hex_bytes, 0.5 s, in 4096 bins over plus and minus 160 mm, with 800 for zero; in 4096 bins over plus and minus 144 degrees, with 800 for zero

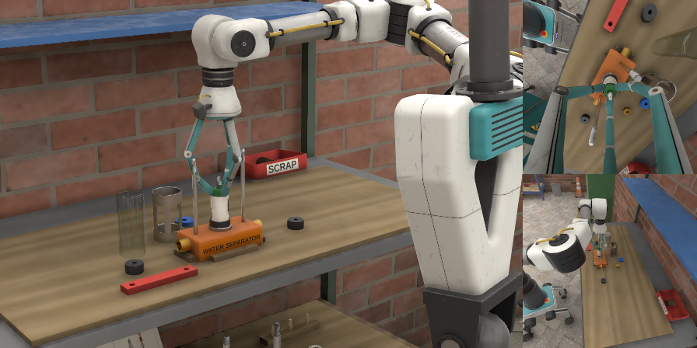R -83 503 1588, -1 100 0, -61 0 79, 19, tips 0 -15 198, 14 9 198, -15 9 199. Base. Camera 637, 0 29 96, 100 1 0

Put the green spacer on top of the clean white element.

800800800800800800D7980073282E9298A38786C389E873800800800
